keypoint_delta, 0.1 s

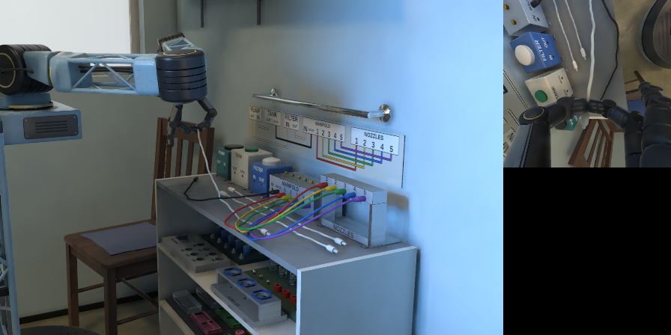R -172 284 1899, 25 96 14, -95 27 -14, 0, tips 0 -9 157, 30 98 175, 0 8 159, -30 96 176. Camera 491, 0 21 98, 100 0 0

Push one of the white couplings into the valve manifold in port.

R487453510525487514526491519t500516489i500498501m500473480r500498501
